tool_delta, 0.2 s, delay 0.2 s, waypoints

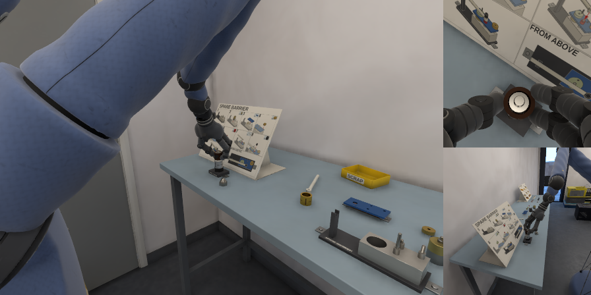R -28 294 921, 19 84 51, 94 0 -34, 27, tips 0 -25 176, 15 25 178, -15 25 178. Base. Camera 389, -1 28 96, 100 3 0

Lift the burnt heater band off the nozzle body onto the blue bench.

R511500484501500500485t500510497i500493498m500492498 B499500500
